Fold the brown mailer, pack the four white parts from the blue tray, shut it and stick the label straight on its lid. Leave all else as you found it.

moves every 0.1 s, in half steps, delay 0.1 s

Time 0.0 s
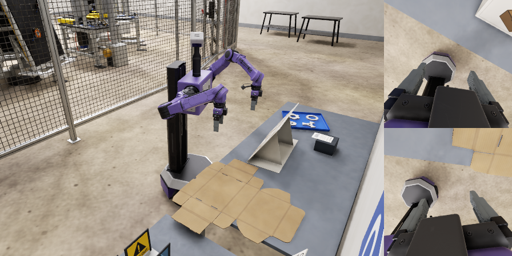C528 R540697610500600500467500406094e464676622 L610704696500600500466500406094e576632772

hold
R500496500 L500496500
R500484500e500484500 L500484500e500484500
R500468500e500468500 L500466500e500468500
R500448500e502452500 L500448500e500450500
R500432502e504442499 L500432502e498440502
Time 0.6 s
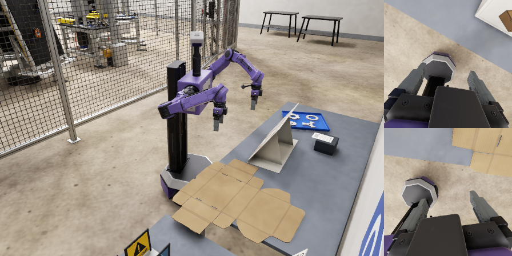C528 R540696610500600500466500406094e464674622 L610702696500600500466500406094e576630772

R500428502e504438499 L500428502e498438502
R500430502e504438499 L500432500e498438502
R500438500e500440500 L500438500e500440500
R500438500e500440500 L500440500e500440500
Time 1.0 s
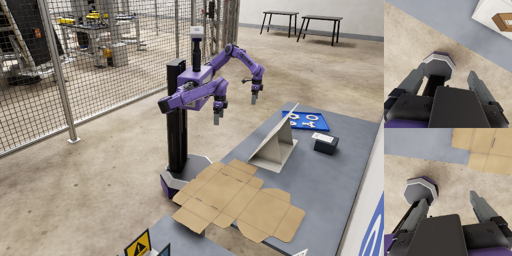C528 R540686610500600500466500406094e464666622 L610692697500600500467500406094e576621772

R500442500e500440500 L500442500e500440500
R500440500e500440500 L500440502e500440500
R500442500e500440500 L500442502e500440500
R500444500e498440502 L500446502e500442500
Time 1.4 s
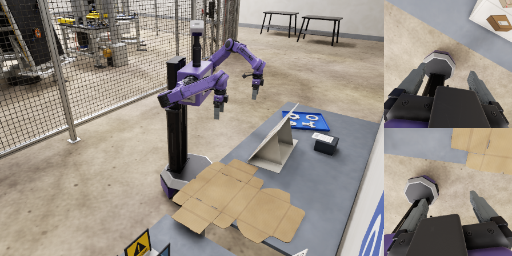C528 R540677610500600500466500406094e465657622 L610683696500600500466500406094e576612772

R500454500e496442501 L500454500e502444498
R500468502e496458501 L500470500e502460498
L500484500
hold
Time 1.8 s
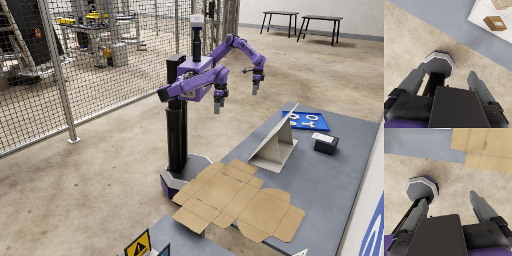C528 R540669610500600500466500406094e464648622 L610675697500600500466500406094e576604772

hold
hold
B500500499
B499500494
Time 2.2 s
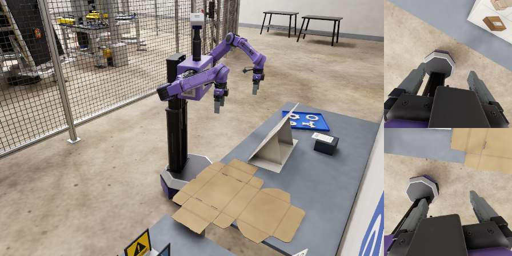C528 R540668610500600500466500406094e464647622 L610675696500600500466500406094e576603772

R500500500 B498500486
B497500476
R496500498 B497500467
L496498498 B496500459
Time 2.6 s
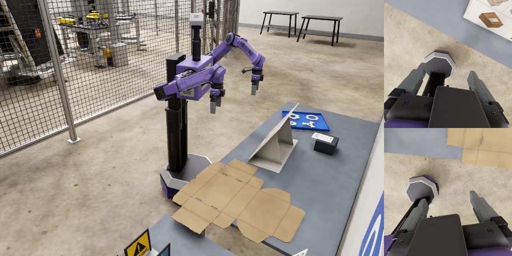C528 R533668609500600500462500407094e459647624 L607675692500600500462500407094e576603769

B495500451
B494500444
R496498501 B493500437
L498500500 B492500431
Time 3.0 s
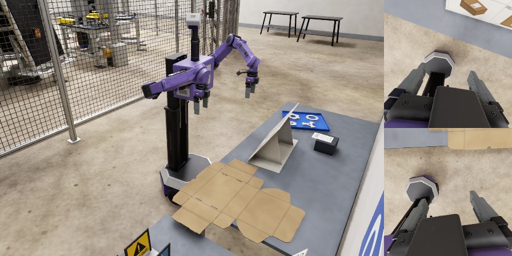C528 R510668606500600500450500414094e441647631 L595675678500600500450500414094e576603760

B491501425
L498500500 B491501421
B491501417
B491501415
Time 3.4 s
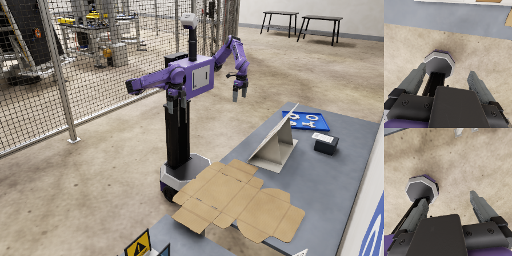C528 R476668608500600500433500426094e414647647 L574675660500600500433500426094e572603745

B490501412
B490501410
B490501410
B490501410
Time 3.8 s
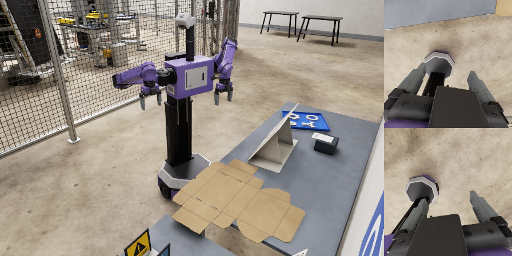C528 R437668620500600500417500445094e387647672 L546675646500600500417500445094e565603729

R500500502 B490501412
B491501414
B491501418
B491501422
